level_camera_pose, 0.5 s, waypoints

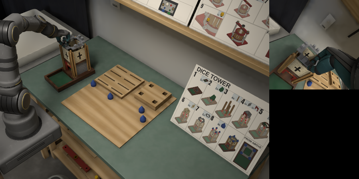R -354 897 1309, 5 99 9, 77 -9 63, 2, tips 14 29 105, 14 49 106, 5 38 53. Base. Camera 1119, 0 68 73, 100 0 0
R411724577505599509577491563002t500500500i500500500m500500500 B500500500

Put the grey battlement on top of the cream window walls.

R411728577505600509574491566000t501507498i501492497
